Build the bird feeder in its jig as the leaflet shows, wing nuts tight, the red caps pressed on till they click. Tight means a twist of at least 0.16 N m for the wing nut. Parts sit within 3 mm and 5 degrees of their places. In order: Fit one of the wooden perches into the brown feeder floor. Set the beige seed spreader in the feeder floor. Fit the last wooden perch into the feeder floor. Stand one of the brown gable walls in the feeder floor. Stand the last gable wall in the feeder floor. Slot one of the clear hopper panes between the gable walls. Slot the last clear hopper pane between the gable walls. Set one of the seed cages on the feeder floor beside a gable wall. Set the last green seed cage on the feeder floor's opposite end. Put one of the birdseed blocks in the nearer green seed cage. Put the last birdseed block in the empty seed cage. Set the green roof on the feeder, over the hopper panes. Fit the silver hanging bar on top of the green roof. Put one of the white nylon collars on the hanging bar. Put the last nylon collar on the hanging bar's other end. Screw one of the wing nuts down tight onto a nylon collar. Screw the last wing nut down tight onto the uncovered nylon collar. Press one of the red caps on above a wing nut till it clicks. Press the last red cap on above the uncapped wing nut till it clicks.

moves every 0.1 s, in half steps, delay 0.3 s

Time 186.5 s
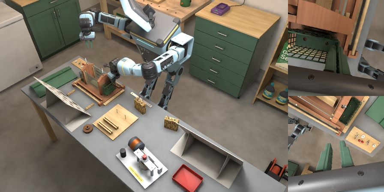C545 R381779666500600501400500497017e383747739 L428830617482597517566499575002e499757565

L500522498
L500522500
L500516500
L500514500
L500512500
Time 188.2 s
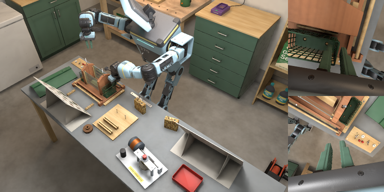C545 R381780666500600501400500497017e383747739 L428836617481597516566500575017e498761566

L508422494500494496540
L522444478500482494540
L536474462500472488540
L544494456500468486540e528478480
L544504456500466486540
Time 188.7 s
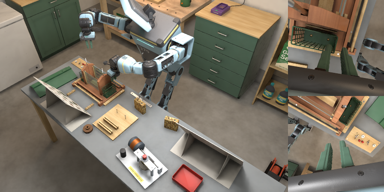C545 R381780666500600501400500497017e383747739 L431819613483597515559498581043e502751563

L545508454500464486540
L546508457500464486531
L546508457500466486500
L546508457500466484500
L545506454500466484500
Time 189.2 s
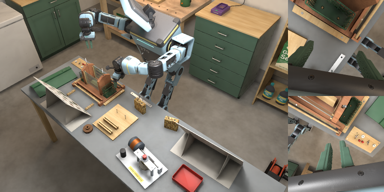C545 R381780666500600501400500497017e383747739 L444819601491599511528492596110e511747557

L544506456500466486500e534488484
L546508457500466486500
L546508457500466486500
L546508457500466486500
L544506456500466486500
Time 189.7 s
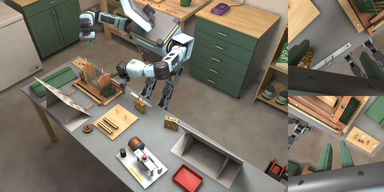C545 R381779666500600501400500497017e383747739 L456821589502599510495490599110e520745552

L546506459500464486500
L544506458500464486500
L544506456500466486500
L546506457500466486500
L546506459500466486500e534494492
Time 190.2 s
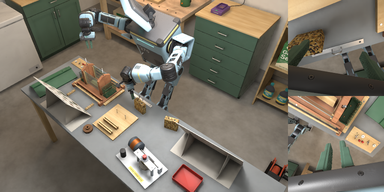C545 R381780666500600501400500497017e383747739 L468823579510599512464492593110e531746548

L544506458500466486500
L536506464500470488500
L530504472500478490500
L518502484500488494500
hold
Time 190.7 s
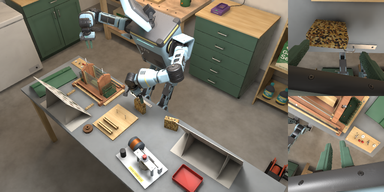C545 R381780666500600501400500497017e383747739 L479825568518597517436498577110e541746546

hold
hold
L498520500500500498500
L496540500
L496544500
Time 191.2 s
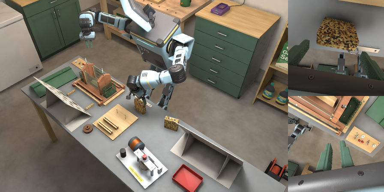C545 R381780666500600501400500497017e383747739 L482825566519596518432500573110e542746545

L498532500
L500518500
hold
hold
L500500500500498500477
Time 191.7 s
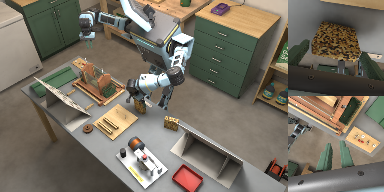C545 R381780666500600501400500497017e383747739 L481833566520596518432500573110e540751545

hold
L500500500500500500500
hold
hold
hold
L502478500
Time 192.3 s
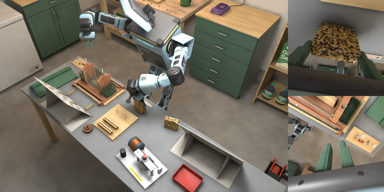C545 R381780666500600501400500497017e383747739 L481833566520596518432500573097e540751545

L498452502500498500500
L484434510500490500500
L472430520500480500500e490462508
L460440528500470500500e480466510
L454456533500464500500e470474512
L450468535500462500500
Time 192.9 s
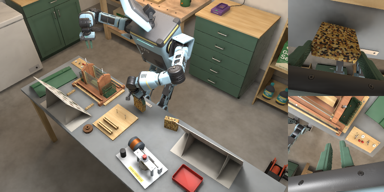C545 R381779666500600501400500497017e383747739 L479823567519596519428500569097e540745546

L448472533500462500500
L450480533500462500500
L450480535500462500500
L450480535500462500500
L450482533500462502500
